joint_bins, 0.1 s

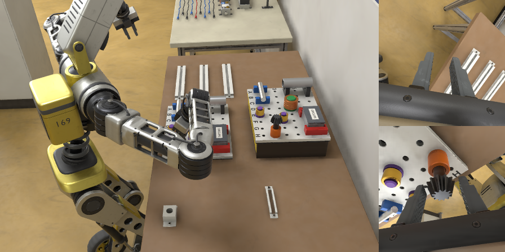R joints 80 67 -86 130 -75 76 120, 287 -168 90, -21 35 -91, -87 -50 1, 51. L joints 91 89 -68 115 -98 100 -76, 378 456 224, 28 20 -94, 95 -16 25, 26. Torso joints 394. Base. Camera -155 -1159 976, 35 71 -61, 88 -48 -6

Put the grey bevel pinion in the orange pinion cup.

134 128 134 128 137 135 131 118 128 128 128 128 128 128 128 61 128 128 128 128
